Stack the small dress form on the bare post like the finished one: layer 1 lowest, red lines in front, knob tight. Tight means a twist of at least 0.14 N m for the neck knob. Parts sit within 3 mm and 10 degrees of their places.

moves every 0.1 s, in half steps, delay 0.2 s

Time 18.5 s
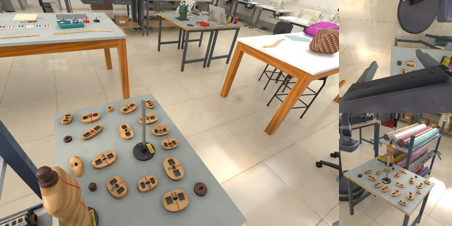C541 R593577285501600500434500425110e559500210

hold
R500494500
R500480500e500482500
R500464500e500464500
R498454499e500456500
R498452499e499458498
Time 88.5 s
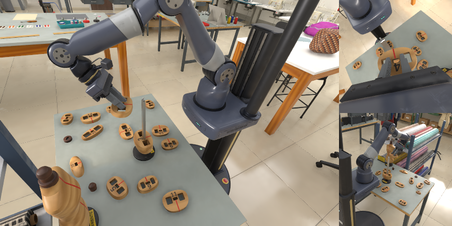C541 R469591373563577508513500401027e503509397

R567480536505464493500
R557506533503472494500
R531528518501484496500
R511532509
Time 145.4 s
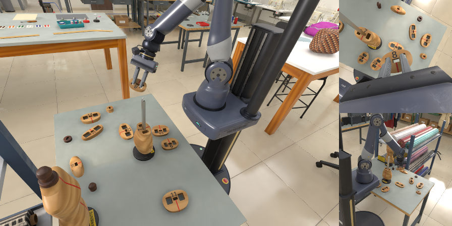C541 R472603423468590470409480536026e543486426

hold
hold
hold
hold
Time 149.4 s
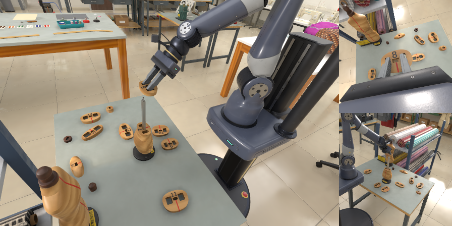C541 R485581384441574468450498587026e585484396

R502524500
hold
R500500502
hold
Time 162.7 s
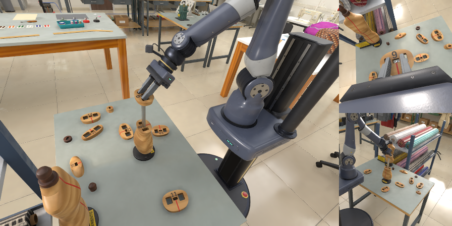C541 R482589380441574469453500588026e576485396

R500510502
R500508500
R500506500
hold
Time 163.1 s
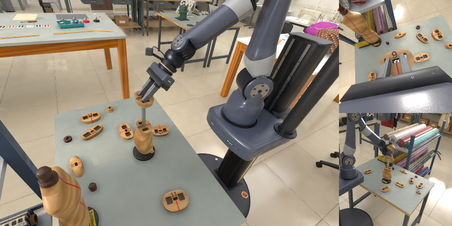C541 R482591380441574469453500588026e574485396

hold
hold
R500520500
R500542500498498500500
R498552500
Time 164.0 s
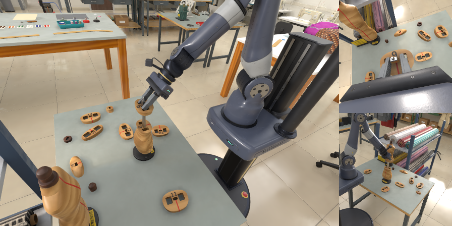C541 R482602380441574468452500588026e563488397

R498560500
R498562500
R498558500
R498542500
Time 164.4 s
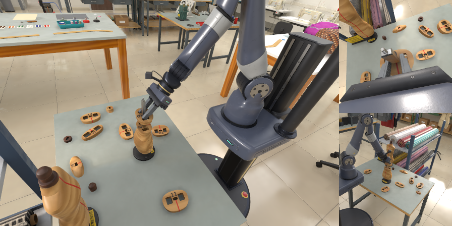C541 R482614380441574468452500588026e550494397

R500524500
hold
R500502498
hold
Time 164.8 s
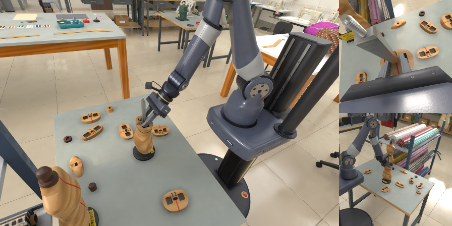C541 R482623380440574468453500588026e540499398

hold
R498500500500500500510
R498498500500500500506
hold
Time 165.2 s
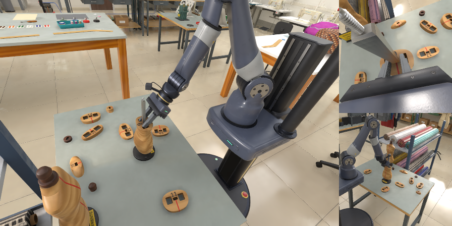C541 R482624380440574468453500588027e540500398

R502498500
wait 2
R504496503
R515484508
R526468513
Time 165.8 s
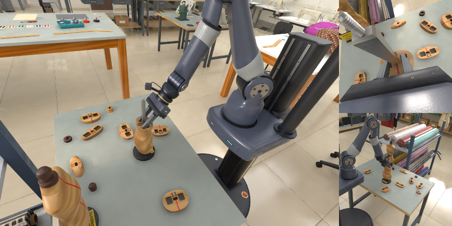C541 R481624380440574468453500588032e540500398

R537454521500498500500
R544450531500494500500
R535478536500482502500
R521514536500470502500
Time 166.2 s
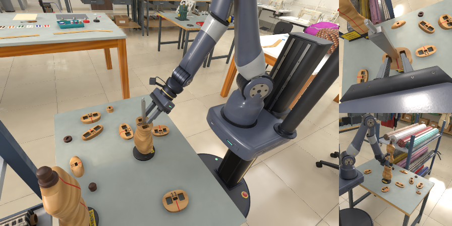C541 R487617382441574468452500588032e548495399

R511536535500464500500
R508540533500462500500
R509542535502462500500
R509544537502462500500
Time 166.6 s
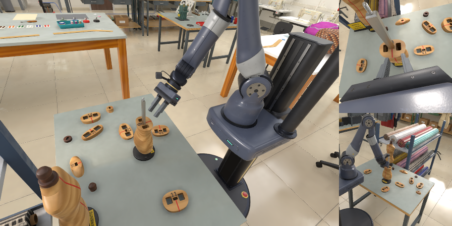C541 R492618390447574457436499577032e549495408

R509544537500462500500
R511546537500464500500
R511546537500464500500
R509544537500462500500
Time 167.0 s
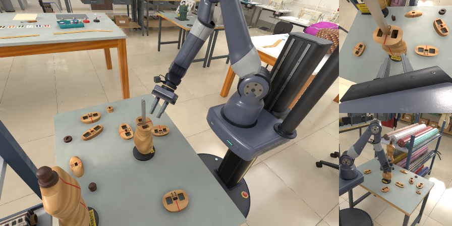C541 R494628398462574445417498555032e539504420

R509544537500462500500
R509544537500462500500
R511546539502462500500
R511546539502464500500
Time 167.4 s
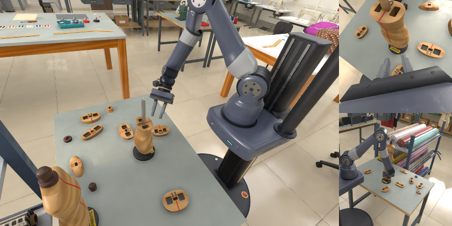C541 R496638407479574436405499530032e532515431

R511546539500462500500
R511546539500462500500
R511546539500464498500
R512548533500466498500
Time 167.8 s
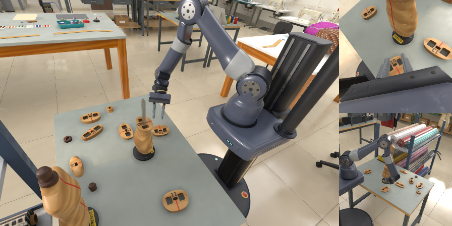C541 R499648416498574433400499501032e526527438

R513548510500474500500
R511542489502486500500
R506524487502494500500
R503506494
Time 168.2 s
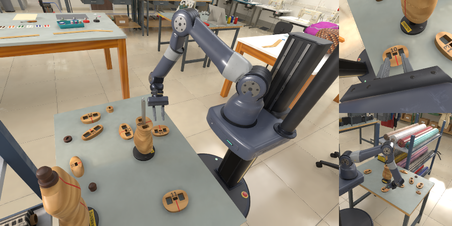C541 R501659422515574434403500477032e521539442

R502500500
hold
R502502498
R504516485
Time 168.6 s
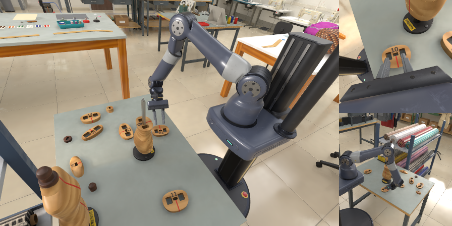C541 R502662421517574435403500474032e520541441

R509530473
R510534468
R508530471
R506518481
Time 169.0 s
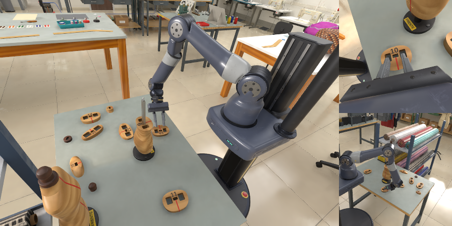C541 R503666418517574435403500474032e518543440

hold
hold
hold
R502498500500500500467
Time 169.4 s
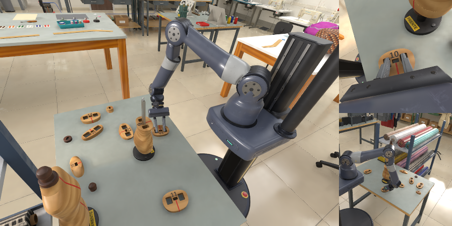C541 R504670414517574435403500474032e516546439

hold
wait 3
R500498500
R500486500
R500464500
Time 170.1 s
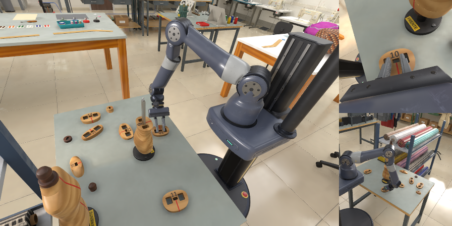C541 R504670414517574435403500474026e516546439

R499438494500506500500
R496414486502516500500
R493404479504524499500
R491406475502530498500
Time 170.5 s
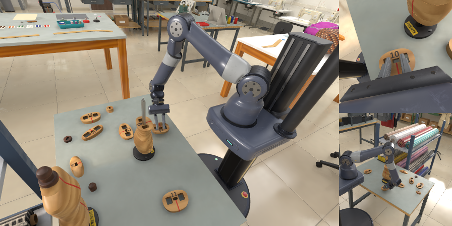C541 R504662413516574435403500476026e518539438

R490408471502536498500
R490410471502536498500
R490410471502536498500
R490410473502536500500
